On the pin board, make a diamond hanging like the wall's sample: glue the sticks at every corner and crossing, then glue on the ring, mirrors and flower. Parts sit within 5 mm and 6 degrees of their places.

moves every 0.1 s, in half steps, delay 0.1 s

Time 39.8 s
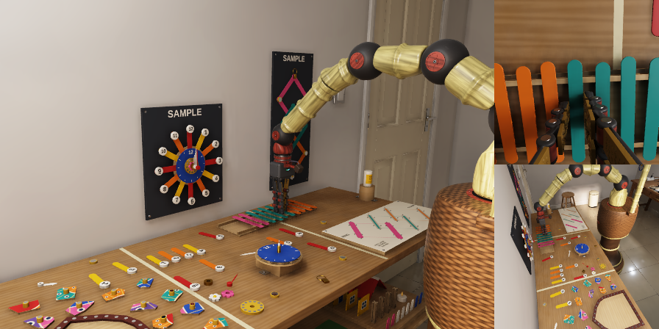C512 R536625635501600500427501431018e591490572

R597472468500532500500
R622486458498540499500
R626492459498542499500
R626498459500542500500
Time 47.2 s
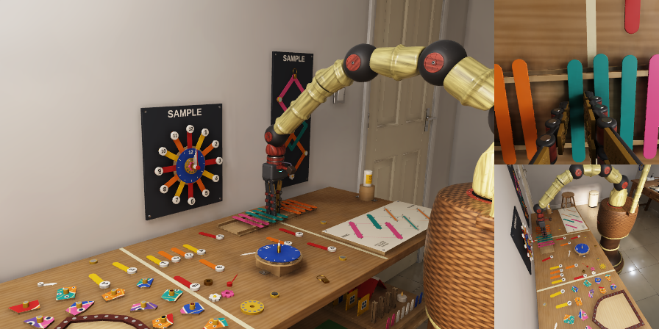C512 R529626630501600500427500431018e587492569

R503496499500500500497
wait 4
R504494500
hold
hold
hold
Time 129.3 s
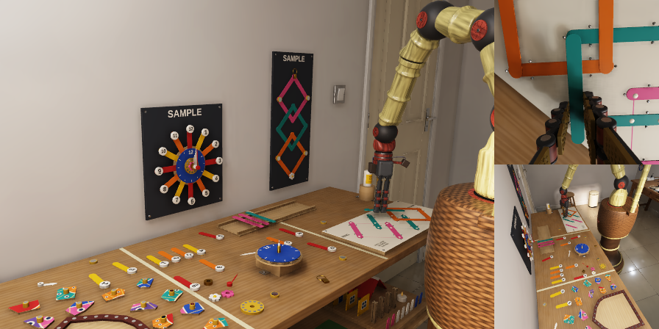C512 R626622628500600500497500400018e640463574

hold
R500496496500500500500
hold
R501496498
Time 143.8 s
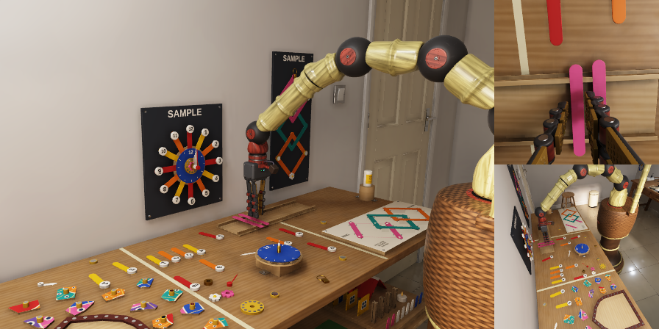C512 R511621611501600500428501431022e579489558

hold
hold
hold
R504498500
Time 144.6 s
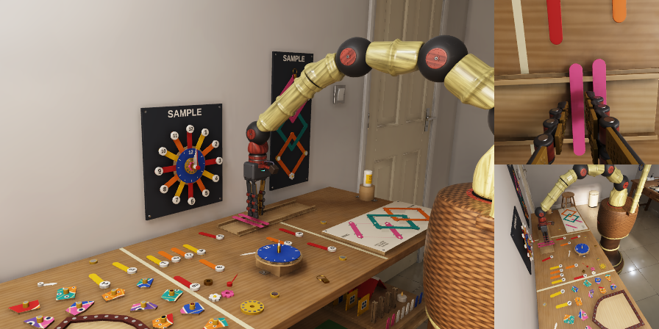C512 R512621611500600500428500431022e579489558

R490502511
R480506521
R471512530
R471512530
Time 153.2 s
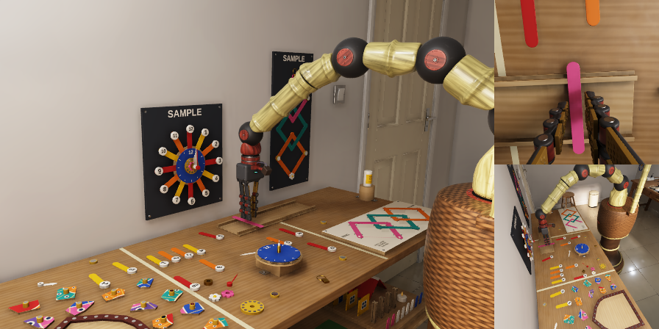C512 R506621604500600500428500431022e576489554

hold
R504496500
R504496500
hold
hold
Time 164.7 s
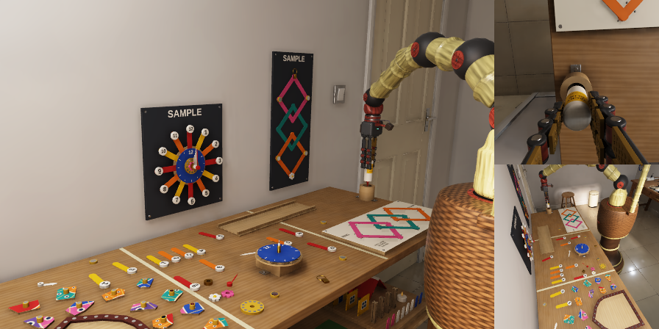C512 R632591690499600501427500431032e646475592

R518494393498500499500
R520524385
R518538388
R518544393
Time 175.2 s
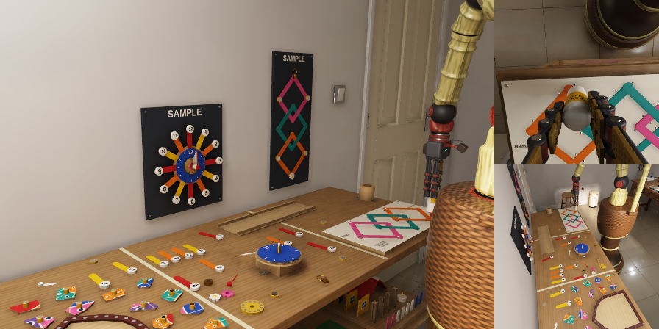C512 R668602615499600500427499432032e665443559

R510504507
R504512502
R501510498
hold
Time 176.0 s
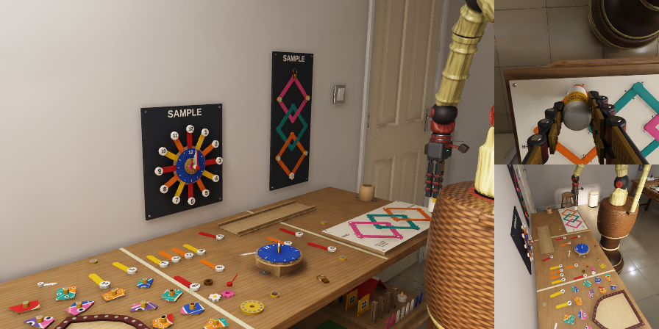C512 R670602616500600500427500432032e665444560

R503496569
R502498593
R501496608
R501496604
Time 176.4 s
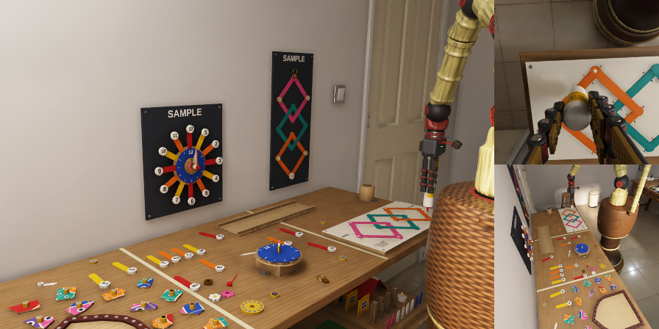C512 R670602632500600500427499431032e665448567

R501494581
R502496553
R502502523
R500510504
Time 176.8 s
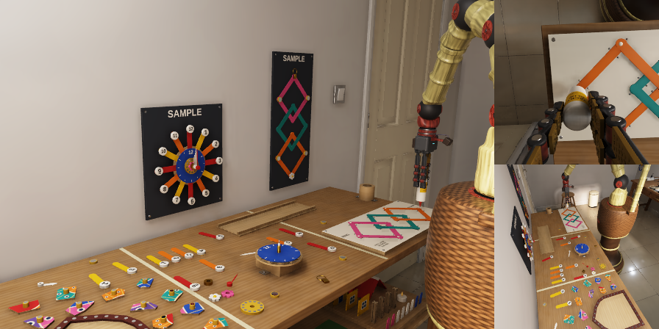C512 R671603648500600499427499431032e665456576

R499510497
R499502497
R500488500
R499480497
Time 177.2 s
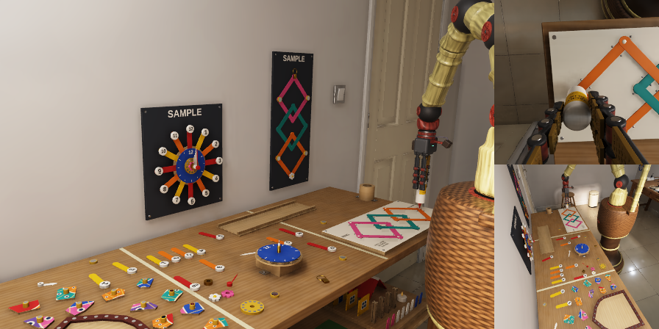C512 R671604648500600500427500431032e665457577

R499480497
hold
hold
hold
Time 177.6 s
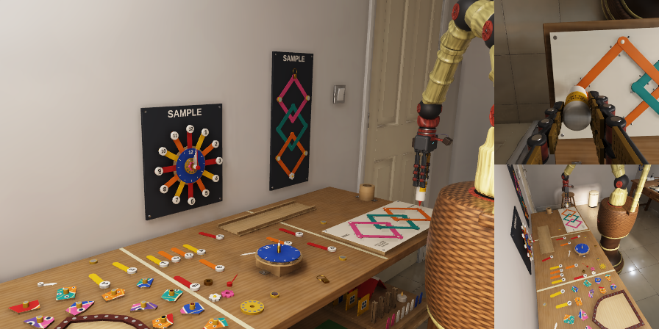C512 R671602648500600500427500431032e665456576

hold
R493482505
R482468518
R460458543
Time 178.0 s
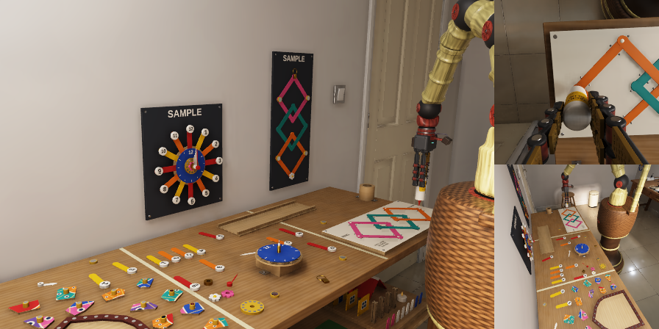C512 R670600649500600500427500431032e665456576

R441460560
R428464576
R423468582
R425468583
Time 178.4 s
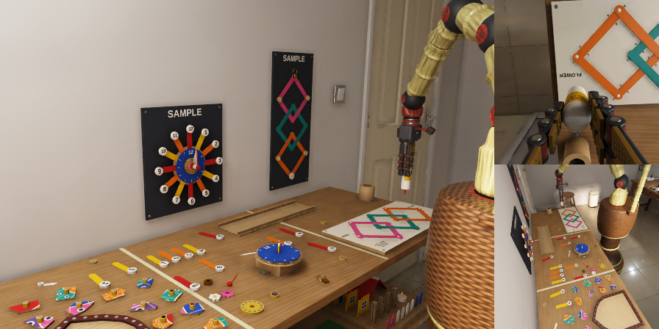C512 R656593664500600500427500431032e658459581

R425468583
R423472582
R423478582
R429488574
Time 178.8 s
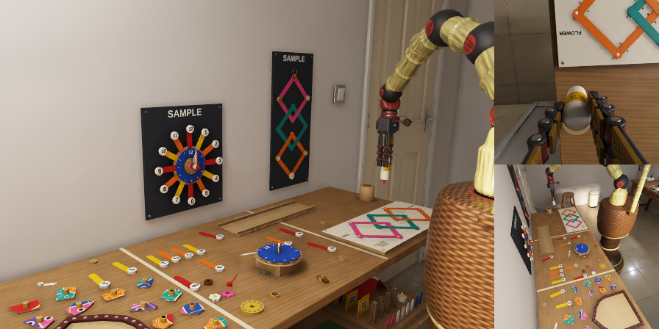C512 R640588682500600499427500431032e650469589

R439498563
R460518538
R482534518
R496542503
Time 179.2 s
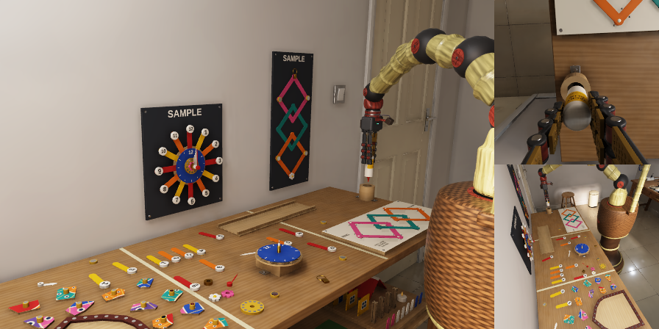C512 R631590692500600499427499431032e645479595

R501536498
R502520496
hold
hold
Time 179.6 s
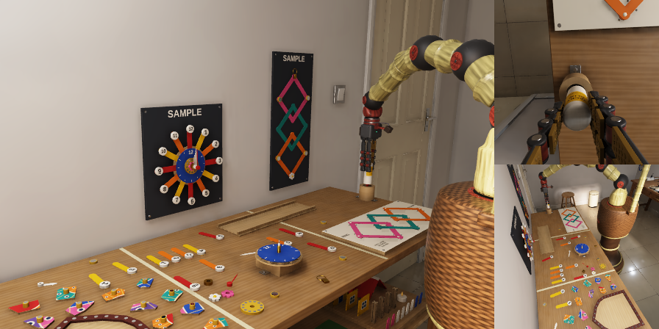C512 R632597692500600500427500431032e645484597

hold
R500496496
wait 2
R498496495
hold
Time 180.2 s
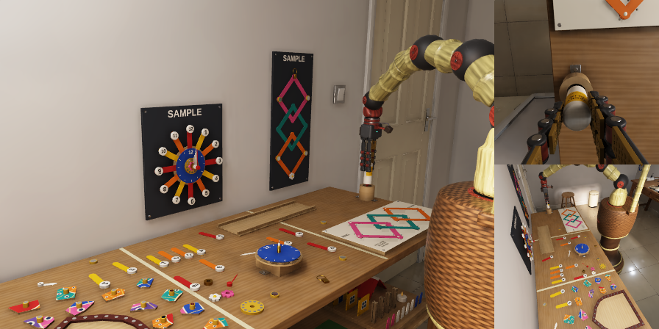C512 R631597692500600500427500431032e645483597

hold
hold
R501494498
R502496501
R502498501
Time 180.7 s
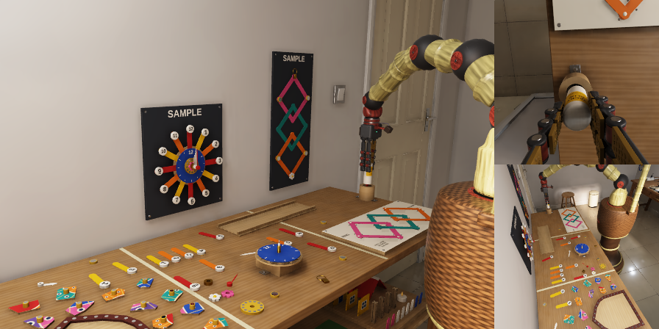C512 R631597692500600500427500431032e645483597

R501502498
R499506497
R500512496
R500518496
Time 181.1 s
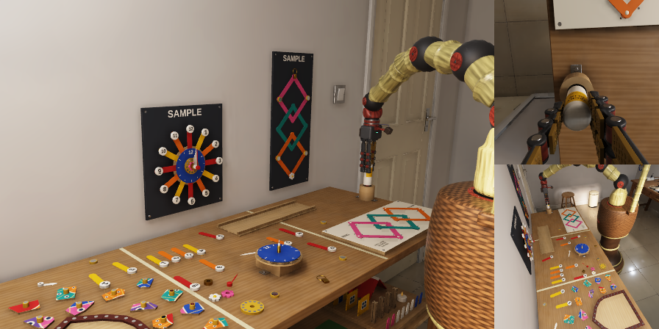C512 R632600692500600500427500431032e645485597

R501518498
R499520497
R499518497
R500512496
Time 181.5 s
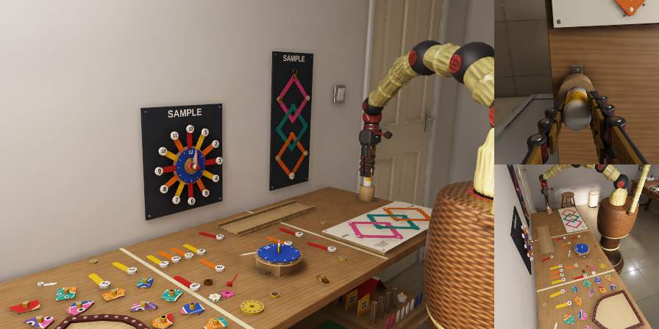C512 R632604692500600500427500431032e645487598

R500504496
R500500496
hold
hold
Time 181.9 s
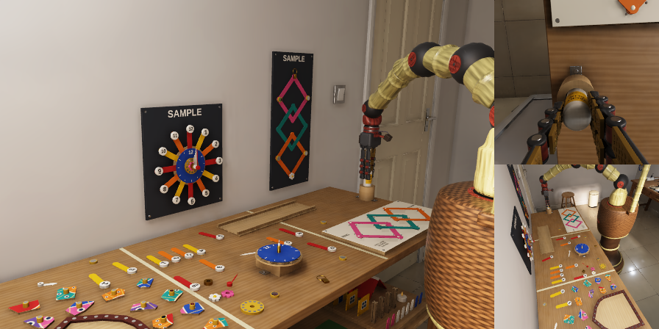C512 R632606692500600500427500431032e645489598

hold
R502496496500500500511
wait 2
R499496497
hold
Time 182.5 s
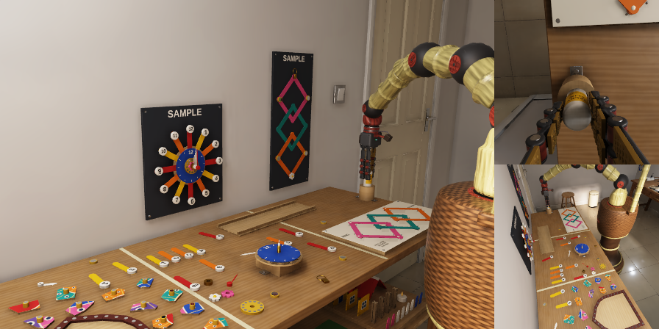C512 R632606692500600500427500431038e645489599

hold
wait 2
R500474496
R498450490
R487426469502502501500
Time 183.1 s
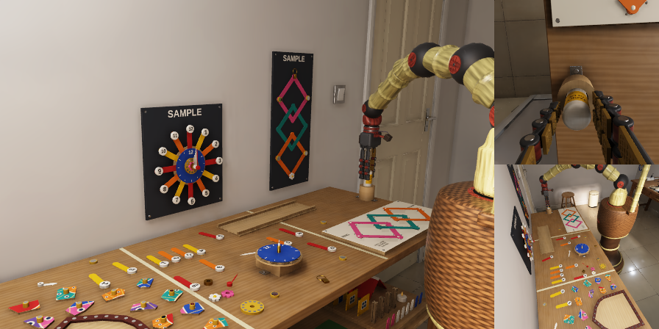C512 R632605692500600500427500431044e645488598

R474426440500504500500
R459448408500508500500
R451476388498508499500
R446496376498508499500
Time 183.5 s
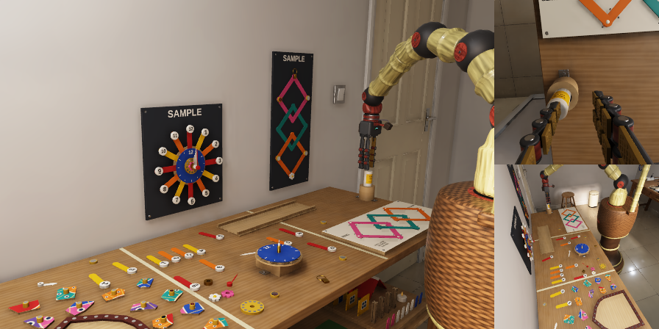C512 R627592682499600501425500434044e643472590

R445496378498508499500
R448498377498510499500
R448498377497510501500
R448498377499510502500
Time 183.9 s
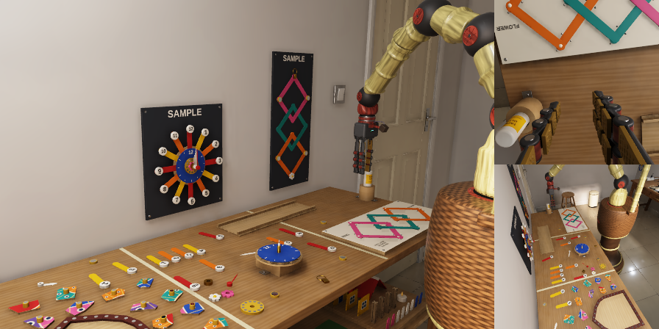C512 R615592655500600501421501439044e636455573

R445496378499508502500
R445496378497508501500
R445496378497508501500
R447498379497510501500
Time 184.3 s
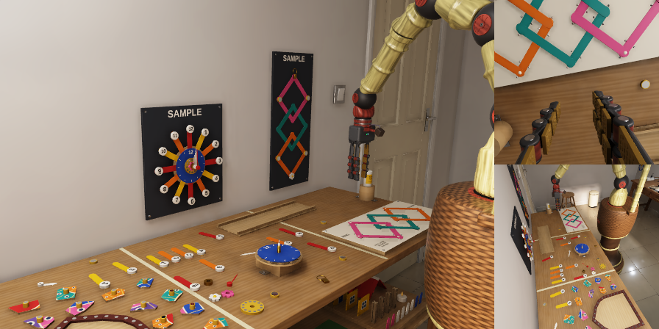C512 R605592633500600501418501443044e633448563

R448498377497510501500
R448498377497510501500
R447496379499508502500
R447496379499508502500
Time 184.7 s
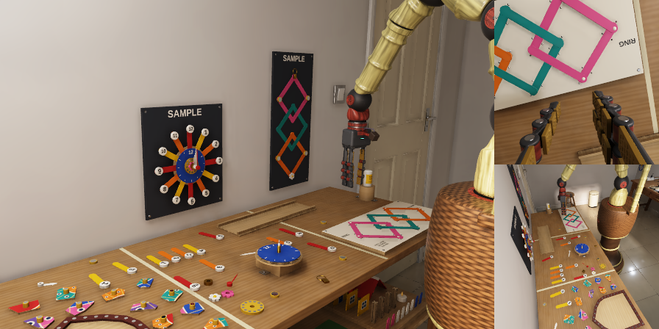C512 R593592606500600501413501450044e627440547

R447498379497508501500
R447498379497510501500
R449498380497510501500
R449498380497508501500
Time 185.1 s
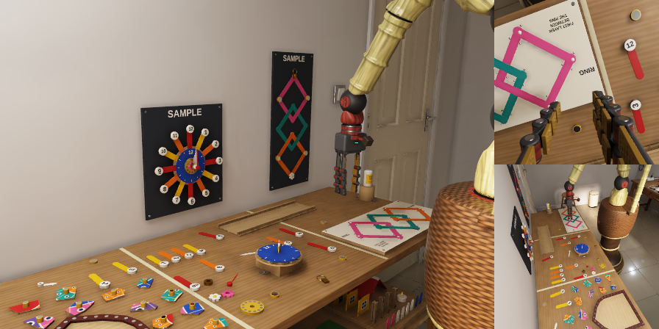C512 R582592581500600501410501456044e622436534

R447498379497508501500
R447498379499508502500
R447496379498510504500
R449496380496510503500
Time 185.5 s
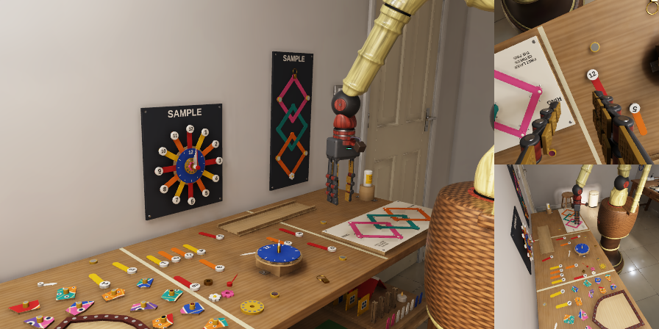C512 R572592560501600502408501460044e619435525

R449496380496510503500
R447498379497508501500
R447498379497508501500
R448504382497508501500
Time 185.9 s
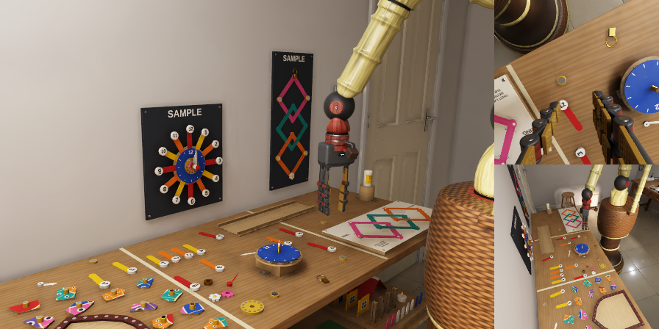C512 R561592533501600502406501467044e613434511

R452514391496510503500
R464536417
R475554447
R486566475497502501500
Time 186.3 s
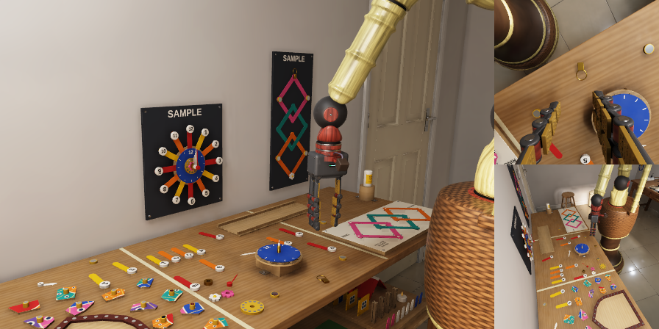C512 R552597513501600501404501472044e604439504

R496572491
R498576499
R500574500
R500566500
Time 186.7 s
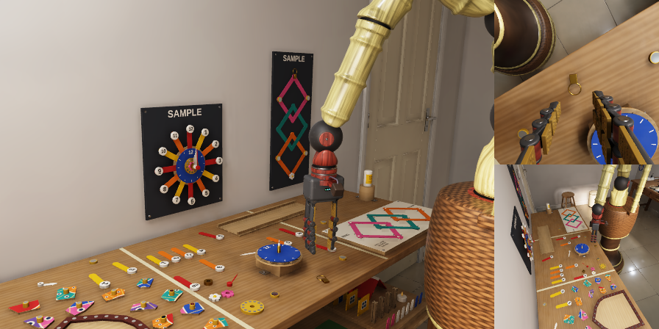C512 R551613511501600500404501473044e593450505

R503552499
R504530500
hold
hold
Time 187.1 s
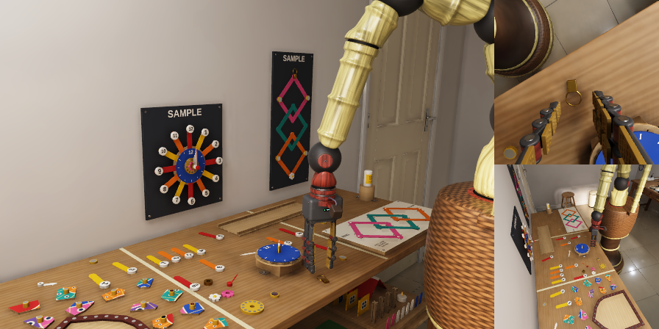C512 R551622511501600500404501473044e589455505

hold
hold
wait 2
R503496504
hold
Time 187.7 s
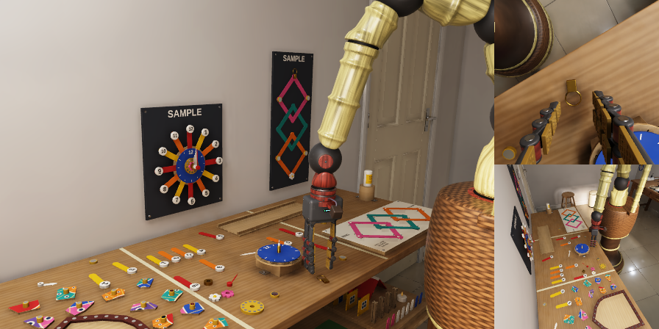C512 R551622511500600500404500473044e589455505

hold
hold
R510504485500494500476
R516512472500490500500
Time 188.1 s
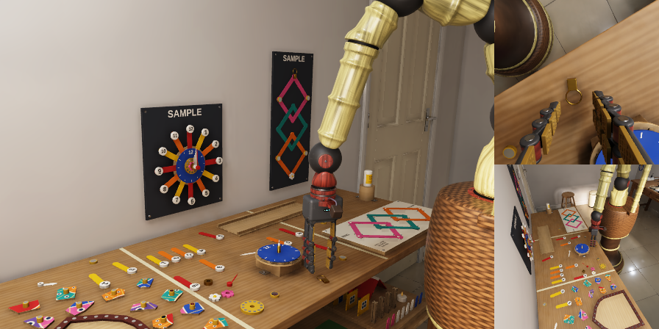C512 R551622512500600500404500473044e589455506

R522516466500488500500
R519516471499490502500
R513518482
R506518492
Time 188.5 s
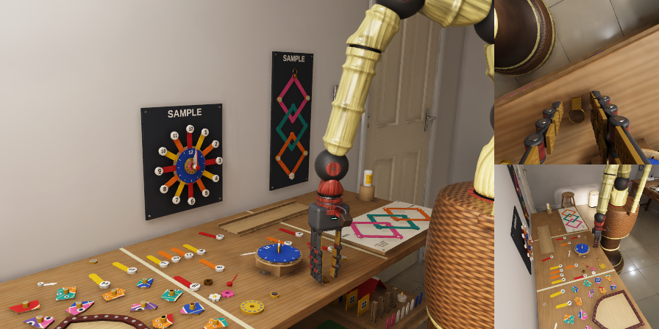C512 R554627505500600500406500466029e587458502

R503510499
hold
hold
hold
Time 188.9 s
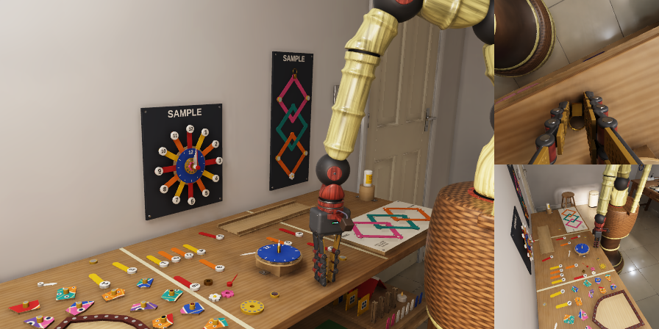C512 R554628505500600500406500465020e586459502

R503498499500500500491
hold
hold
hold
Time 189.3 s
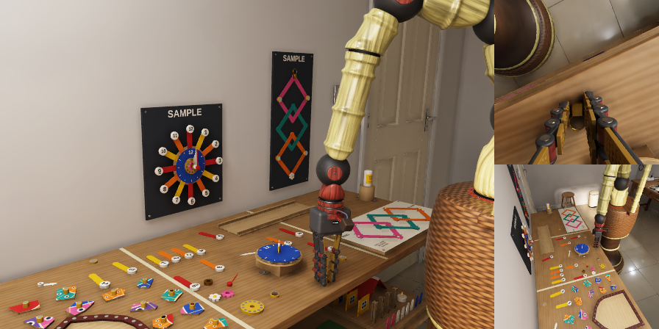C512 R554628505500600500406500465018e586459502

hold
hold
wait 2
R502478501
R506458505500496500500
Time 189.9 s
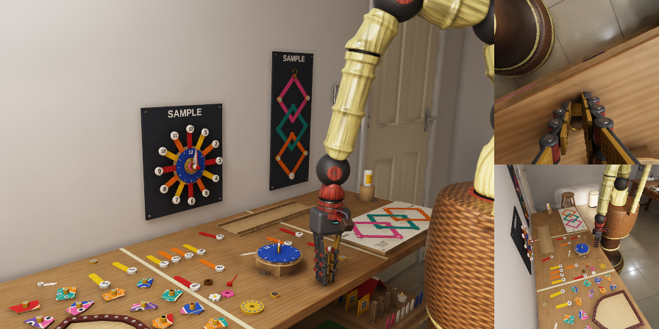C512 R554628505500600500406500465014e586459502

R516450526500480500500
R531460549501460498500
R540474572501440498500
R543486582500426500500
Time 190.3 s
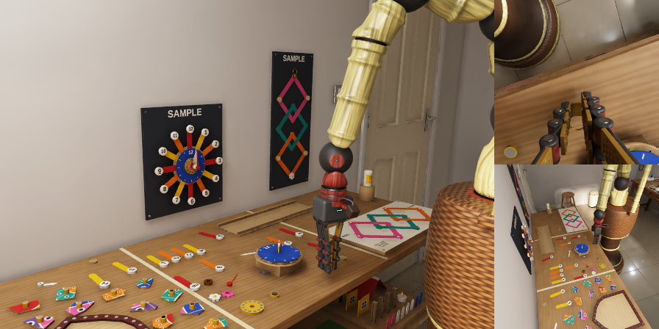C512 R557620510500600500412500453014e592452505

R550496588503420499500
R552498591503418499500
R554498592503418499500
R554496592503418499500
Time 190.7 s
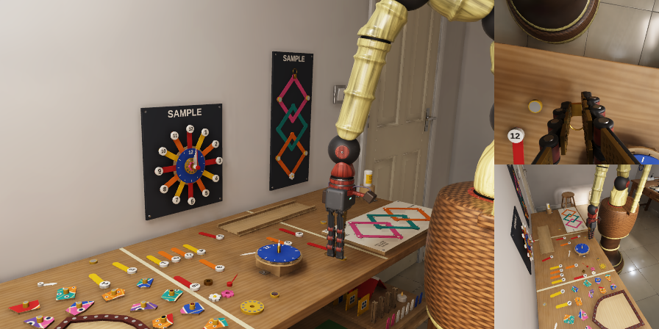C512 R568619529500600499455499411014e599450520

R553496594503418499500
R553498594503418499500
R553498594503418499500
R552498591503418499500
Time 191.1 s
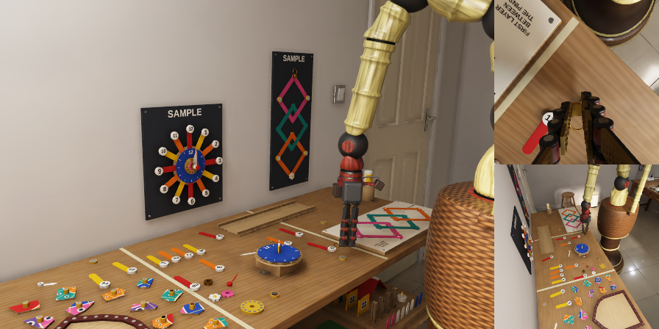C512 R578619548500600499510499400014e606450533

R550498588503420499500
R548498582503424499500
R542500573503442499500
R537502564503462499500
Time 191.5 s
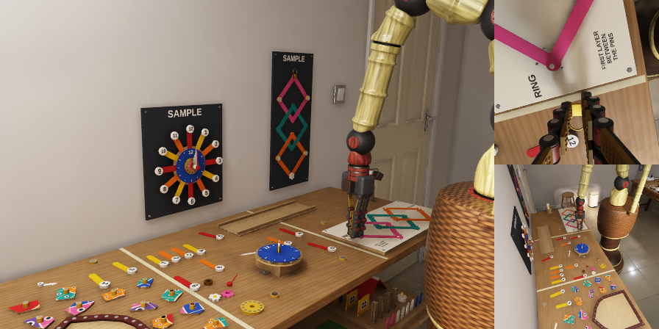C512 R587619563499600499555500417014e611450541

R531506554503482499500
R527506545
R517504529
R508500511
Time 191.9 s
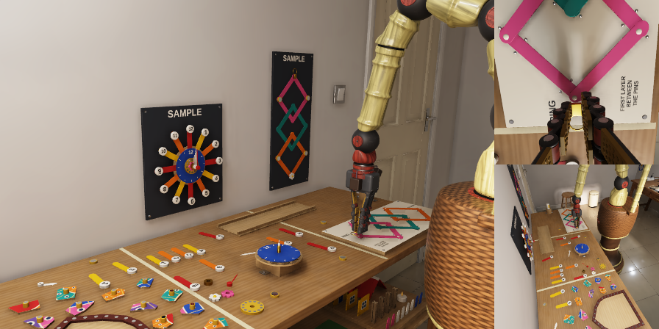C512 R593621575500600500569500427014e615452548

hold
hold
hold
R505504498
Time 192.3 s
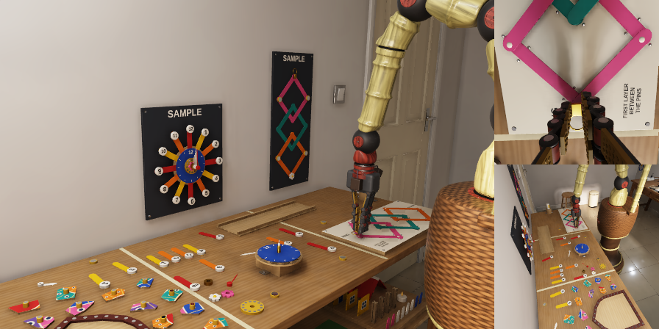C512 R594621576500600500569500427014e616452549

R510512498
R510514498
R505512498
R503508499
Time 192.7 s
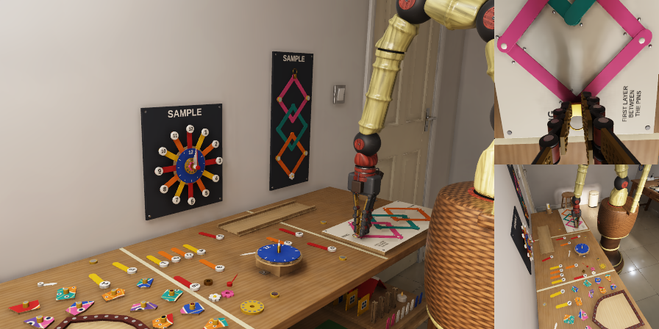C512 R595623576500600500568500427014e615454550

R503504499
hold
hold
R503498499
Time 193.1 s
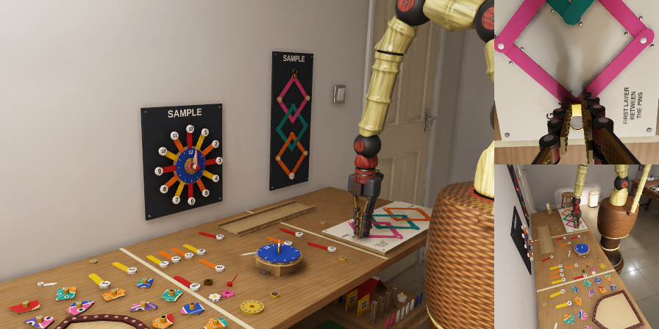C512 R595624576500600500569500427014e615455551

R503496499500500500510
R503496499500500500506
hold
hold
hold
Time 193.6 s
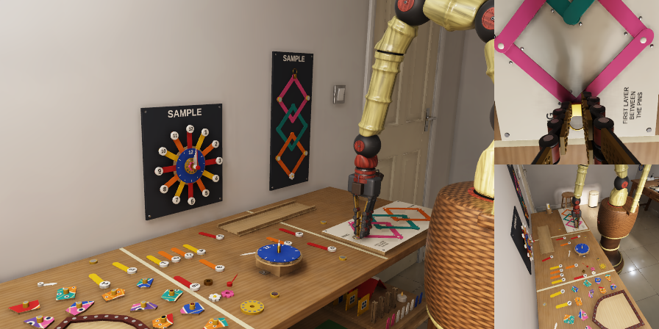C512 R595624576500600500569500427018e615455551

hold
hold
hold
R498480495
R493466487500504500522
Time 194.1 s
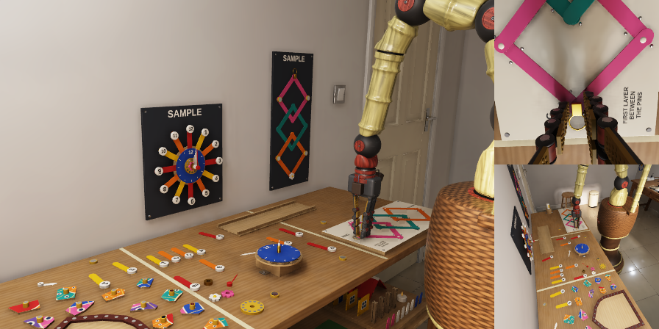C512 R595624575500600500569500427020e615455551

R477466466500524500500
R460480442500546500500
R442490419500562500500
R434496408499570502500
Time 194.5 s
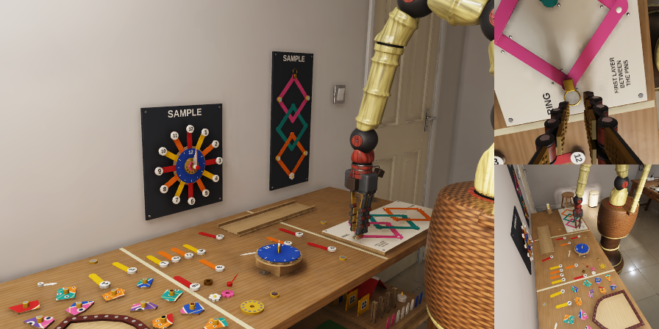C512 R587619565500600501546501411023e611450541

R436498405499574502500
R440500411499570502500
R448502425497552501500
R457508438496530503500
